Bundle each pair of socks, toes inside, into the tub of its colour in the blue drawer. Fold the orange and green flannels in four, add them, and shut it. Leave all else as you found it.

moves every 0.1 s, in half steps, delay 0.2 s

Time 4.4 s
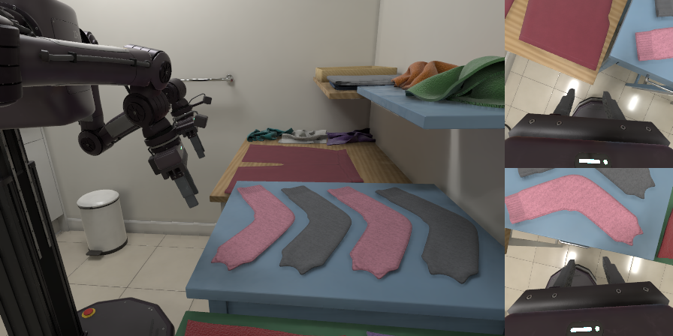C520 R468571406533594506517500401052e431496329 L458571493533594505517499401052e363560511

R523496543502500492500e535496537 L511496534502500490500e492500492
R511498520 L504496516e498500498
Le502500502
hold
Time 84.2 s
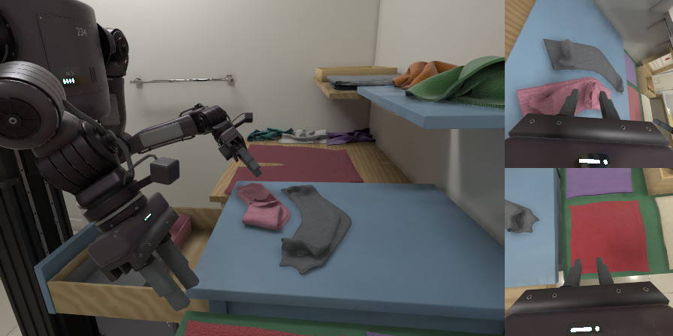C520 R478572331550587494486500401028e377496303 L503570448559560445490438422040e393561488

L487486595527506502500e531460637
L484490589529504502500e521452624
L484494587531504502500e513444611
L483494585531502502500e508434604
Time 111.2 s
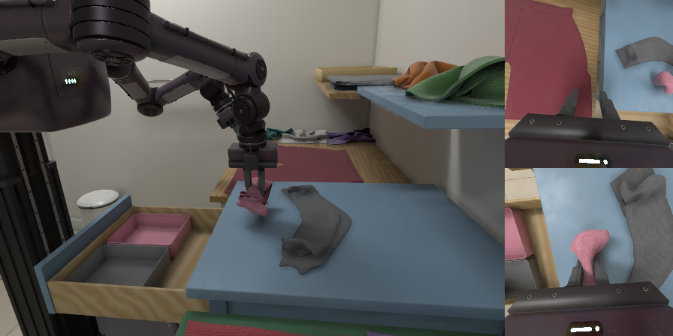C520 R499578424502600508599499486019e454485363 L497565497552583481486486402040e402533547

R415498530502500502500e499500492
R416502532e501508496
R413504530502500500500
R409508531504500499500
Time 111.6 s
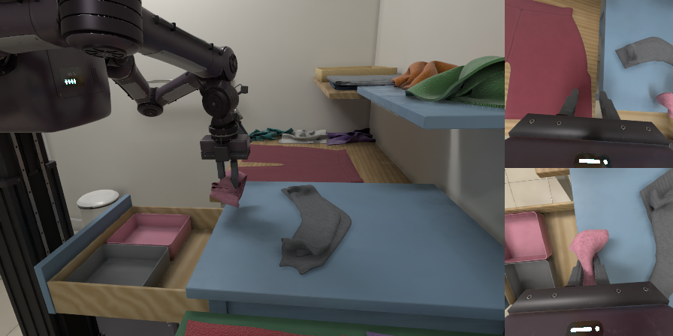C520 R482575430502600509599499486019e453484359 L496565497552583481486486402040e402533547

R410508533
R413510530
R415512528502500502500
R413518528e504520530
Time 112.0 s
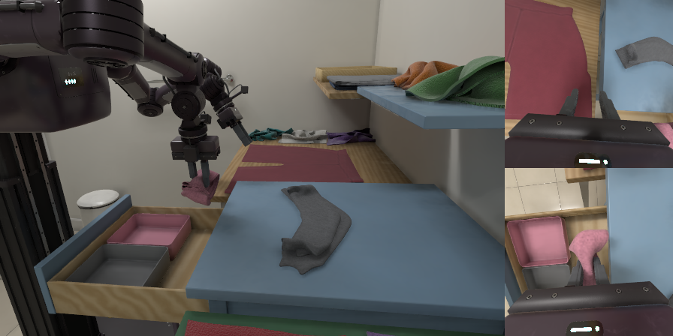C520 R463576437503599511599499486019e453488360 L496565497552583481486486402040e402533547

R411526528e506516542
R415536528e507504552
R417542526e504510558
R426544520
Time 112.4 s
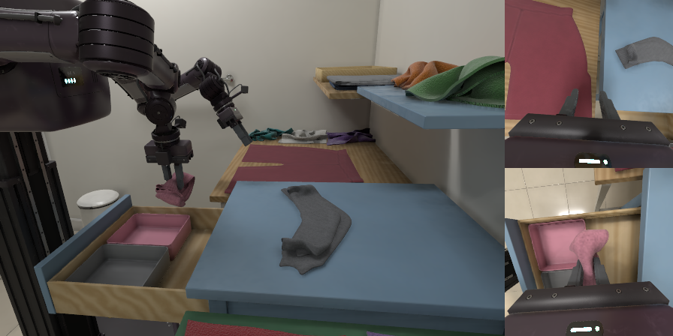C520 R444581444502599511599500486019e454492367 L497565497552583481486486402040e402533547

R435546515
R451544511
R463542509e491544521
R471542506e490542514
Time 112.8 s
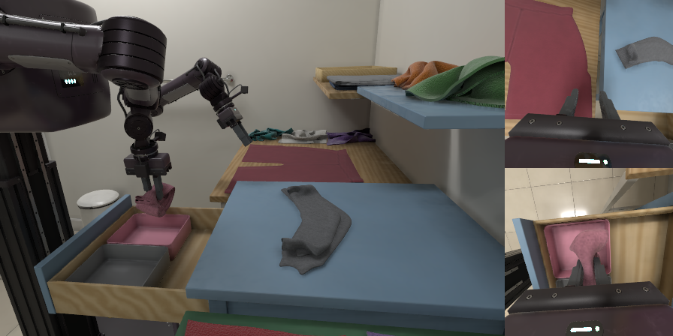C520 R428591449502599511599500486019e454497378 L496565497552583481486486402040e402533547

R478540503
R486530502
R494520499
R498508498
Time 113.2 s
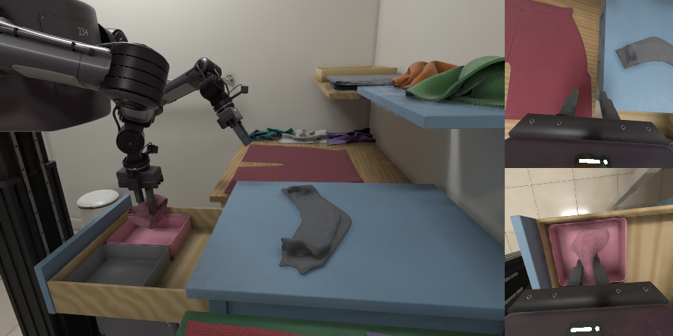C520 R422600451502599511599500486019e452505382 L497565497552583481486486402040e402533547

hold
hold
hold
hold
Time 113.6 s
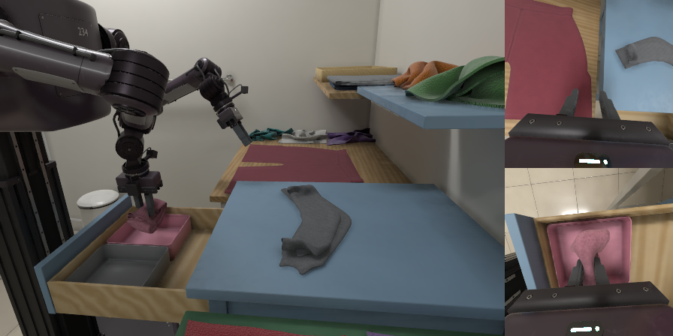C520 R421603451502599511599500486019e452507382 L496565497552583481486486402040e402533547

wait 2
R499508496
R499520496
R501536496
R501548496
R501548496
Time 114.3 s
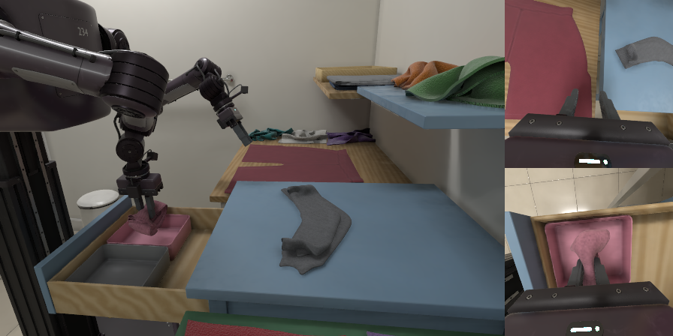C520 R421605450502599511599500486019e452508382 L496565497552583481486486402040e402533547

R502544498
R500538498
R498532498
R498526498e489526493
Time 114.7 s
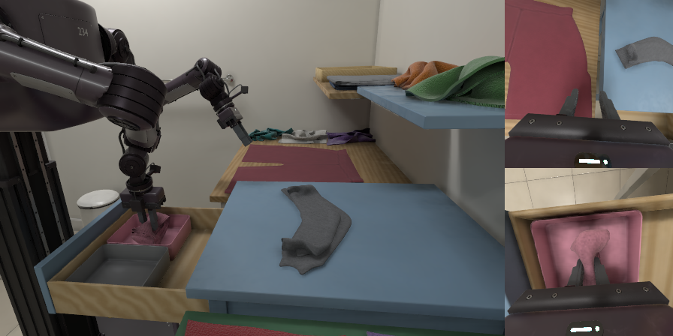C520 R422616450502599511599500486019e450513382 L496565497552583481486486402040e402533547

R498524498e488528489
R500520498e491520495
R500514498
R500508498
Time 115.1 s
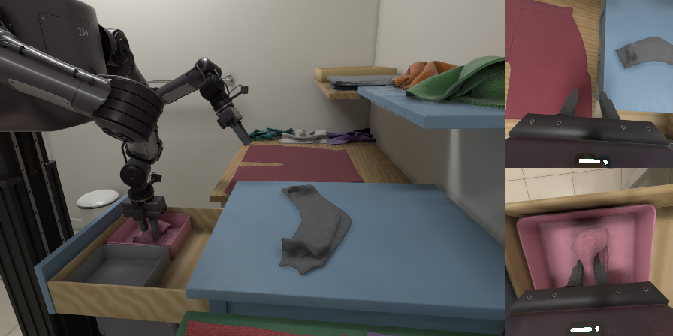C520 R422622450502599511599500486019e448519381 L496565497552583481486486402040e402533547

R500506498
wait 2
R499506496
R499508496
R500510498
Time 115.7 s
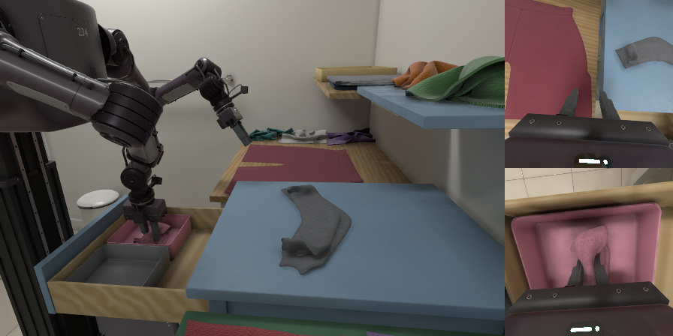C520 R422624450502599512599500486019e447520381 L496565497552583481486486402040e402533547

R499512496
R499514496
R499518496
hold
R497518496
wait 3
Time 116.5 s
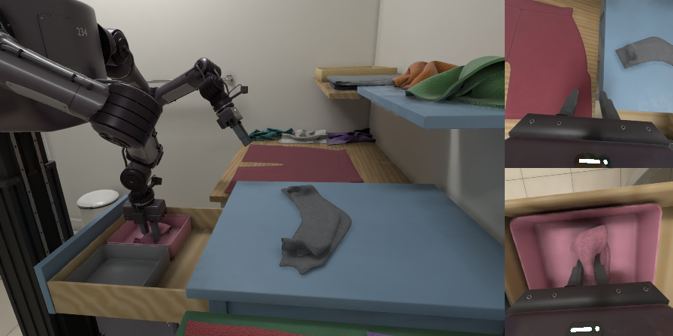C520 R422624450503599512599499486019e447520381 L496565497552583481486486402040e402533547

hold
R499516494500500502540
R499516494500500502540
R497512494500500502540
R497510494500500500540
R499508494498500500540
R501506496498500500534
hold
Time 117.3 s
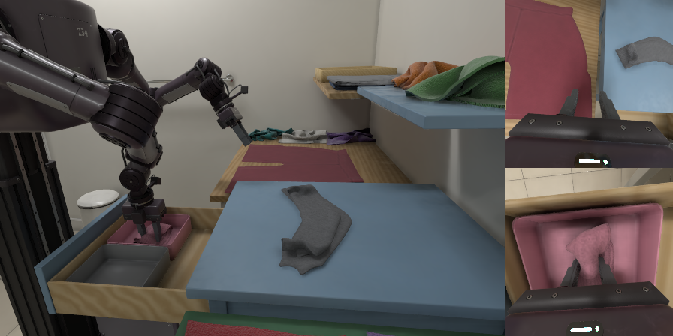C520 R421624450503599512599499486042e447520381 L496565497552583481486486402040e402533547

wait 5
R499506496
R499504496
R499500496
R499490496
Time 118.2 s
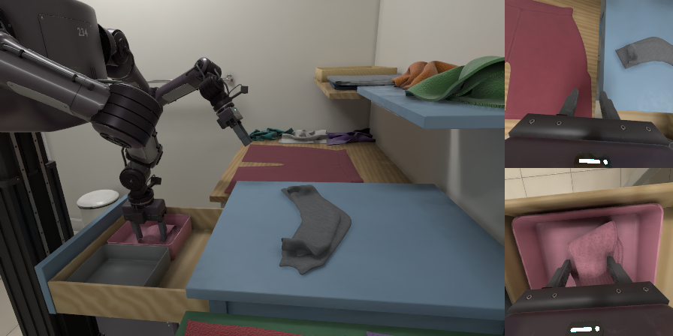C520 R422624450503599511599498486068e447520381 L496565497552583481486486402040e402533547

R499476496
R498462498
R498452500e512474496
R500444498e514468496
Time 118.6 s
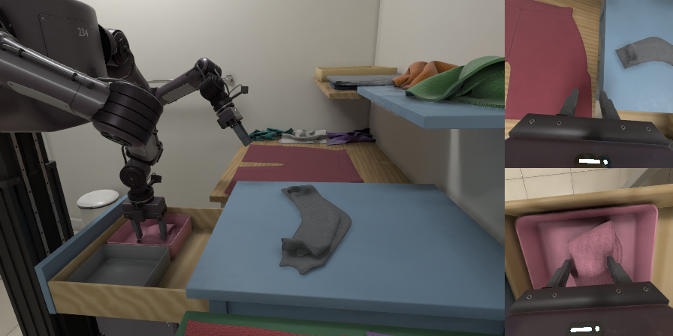C520 R422622450503599511599499486068e447519380 L497565497552583481486486402040e402533547

R502436498e513470492
R507430493e514466488
R513426490e516458486
R513434492
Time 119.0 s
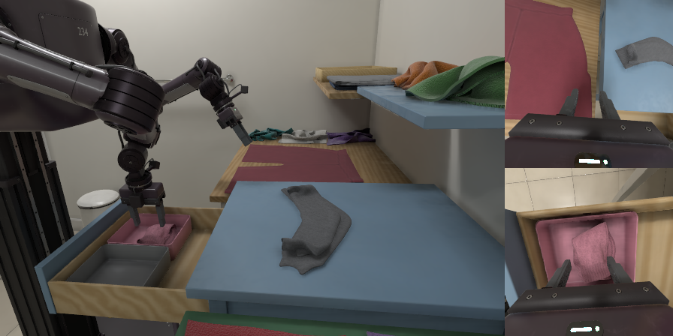C520 R422609450502599511599499486068e450513379 L496565497552583481486486402040e402533547

R507452495
R503474495
R500490498
hold
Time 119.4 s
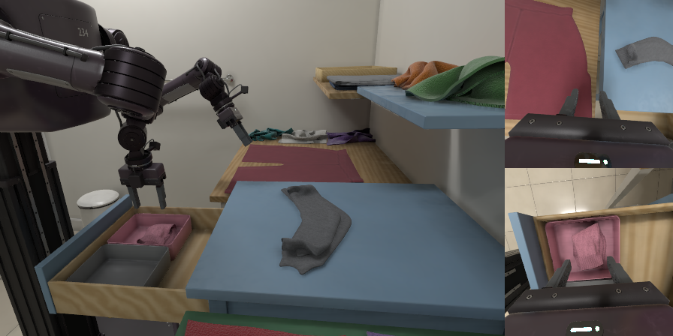C520 R425595448502599511599499486068e453506376 L496565497552583481486486402040e402533547

hold
hold
hold
R507494493502506500497
R518486487502512498500
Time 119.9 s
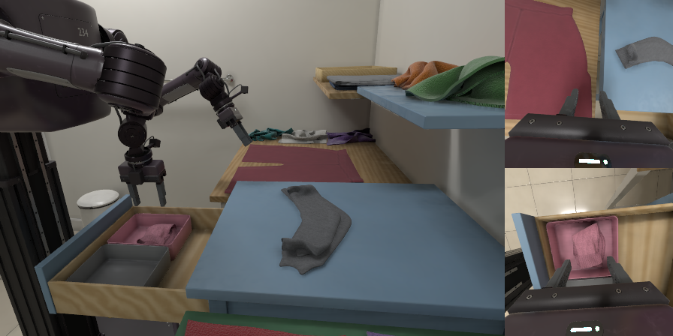C520 R425594448502599511599499486068e453505376 L496565497552583481486486402040e402533547

R534474481503520495500e504472473
R547466475503528495500e508448471
R554460470503534495500e505452461
R556460468503536495500e500466454
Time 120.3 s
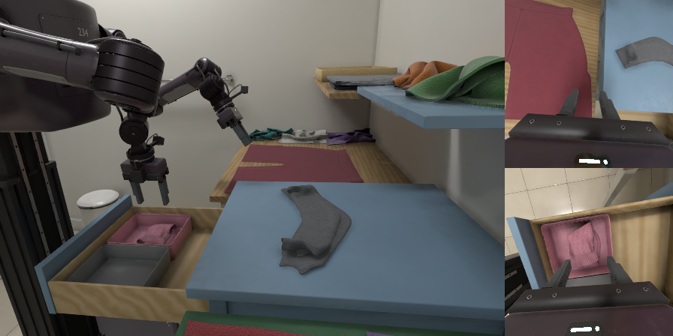C520 R430591446505599512597498477066e453502372 L496565497552583481486486402040e402533547

R558462466505536493500e495474450
R560464464505534493500e492474453
R559468462503534494500e490490453
R557472462503536494500e488498457
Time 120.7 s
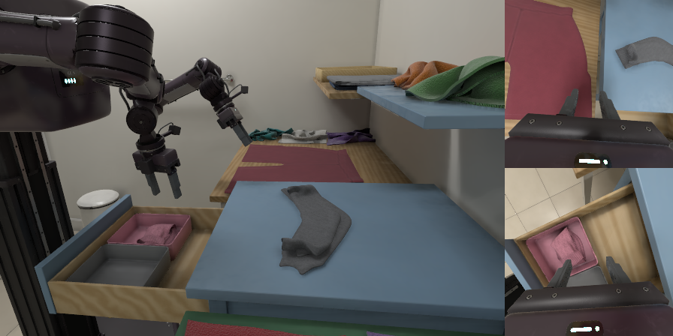C520 R443583439512598513588496452065e453493362 L496565497552583481486486402040e402533547

R555478462503536494500
R559480460503534494500
R559488458505534493500
R559492456505536493500
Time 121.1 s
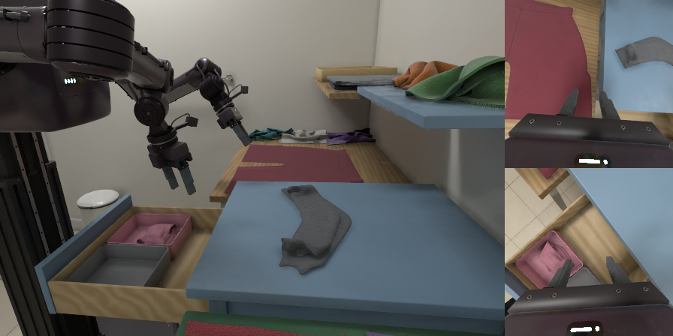C520 R456576431520597511571493430065e451491353 L496565497552583481486486402040e402533547

R560494453503536495500
R562494449503536494500
R565496445505536493500
R567496442505534493500e483492468
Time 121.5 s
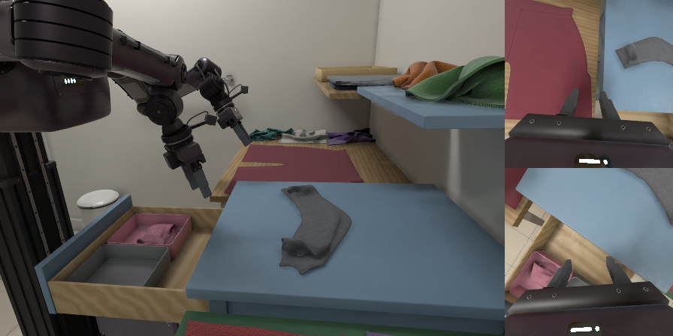C520 R470574421527596508550494413065e448490345 L496565497552583481486486402040e402533547

R567496440503534494500
R566494438503536494500
R564496439505536493500
R562496439505536493500
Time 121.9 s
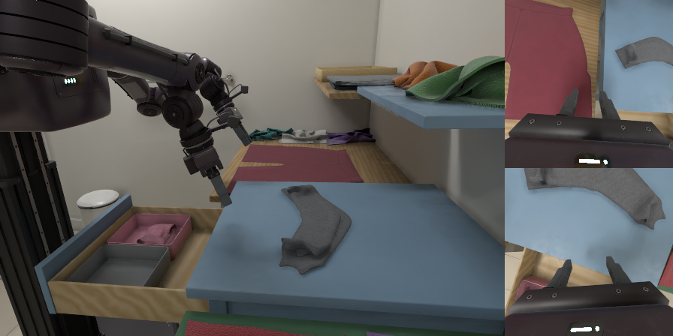C520 R485574409533594503524495403065e444489338 L496565497552583481486486402040e402533547

R560494439503536494500
R561494441503534494500e498496500
R555496446503534494500
R552496451503536494500
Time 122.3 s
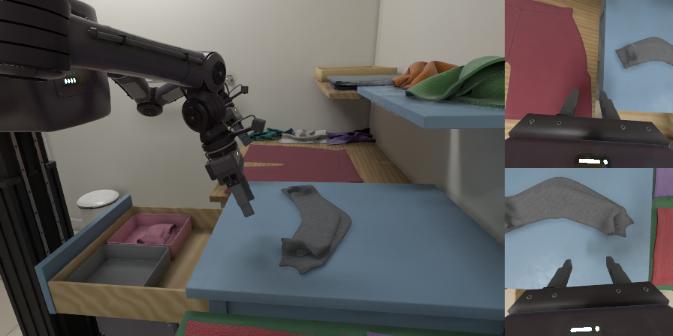C520 R499573395537593496496498400065e442490334 L496565497552583481486486402040e402533547

R546498453505536493500
R541498458505534493500
R534498465503534494500
R527500474503530494500
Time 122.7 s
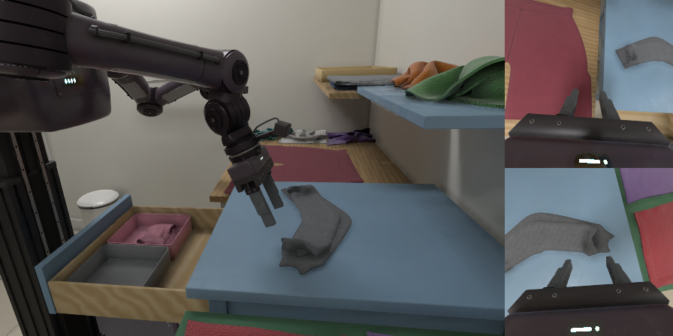C520 R512573384539592489469501405065e442490335 L497565497552583481486486402040e402533547

R519516479501518496500
R514530484
R509530491
R503520494e503504506
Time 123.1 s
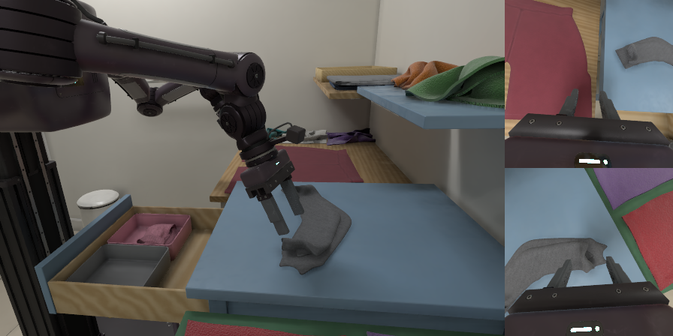C520 R518574378539590483450505413065e443492337 L496565497552583481486486402040e402533547

R499508496
hold
hold
hold
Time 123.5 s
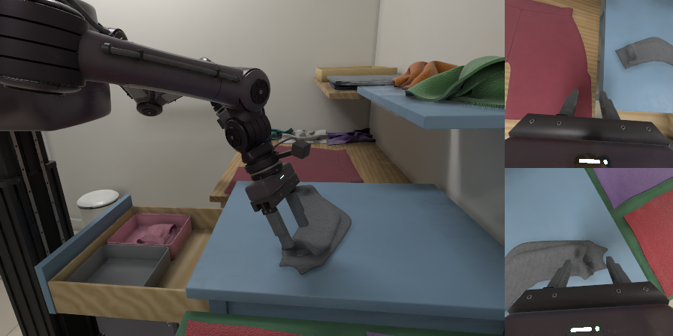C520 R520579377539590482450505413065e443493338 L497565497552583481486486402040e401533547

R500506500
R500514500
R500524500
R502530500
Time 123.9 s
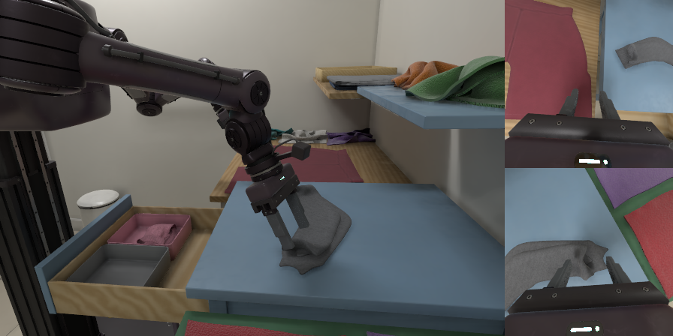C520 R520580377539590482450505413065e444494338 L496565497552583481486486402040e401533547

R500530500
R498526498
R498522498
R498516498
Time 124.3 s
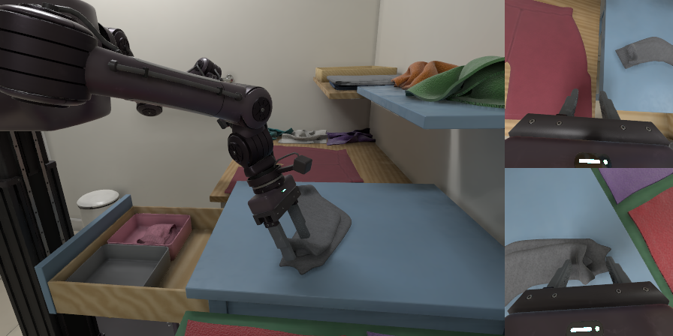C520 R521587377539590482450505413065e444497339 L497565497552583481486486402040e401533547

R498510498
hold
R498504498
hold
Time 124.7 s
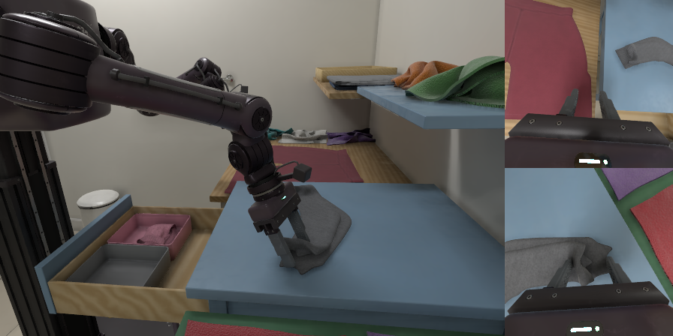C520 R521589377539590482450505413065e444499340 L496565497552583481486486402040e401533547

hold
R498504500502500500495
R500504502
R501504504
R501504508
R504504512
